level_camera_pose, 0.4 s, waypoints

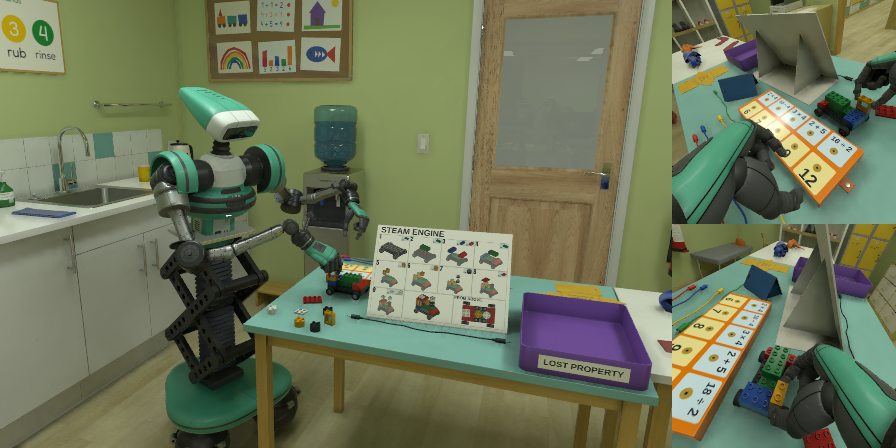R -10 569 1691, 20 89 40, 90 0 -44, 17, tips 15 25 124, 15 69 125, 6 45 63, -10 42 56, -22 42 51. L 65 508 1949, -29 91 -31, -75 -1 67, 30, tips 15 -16 124, 15 -78 125, 7 -43 74, -10 -40 66, -21 -39 60. Base. Camera 655, 0 23 97, 100 -1 0
R498642673520589540590500456017t500500500i500500500m500500500r500500500l500500500 L516627737471591469425499567030t500500500i500500500m500500500r500500500l500500500 B500500500

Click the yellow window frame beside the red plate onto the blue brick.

R497638672521589540589500454026t500493500i500506500m500499504r500498502l501499501 L513629713471590468425499566030t500499500
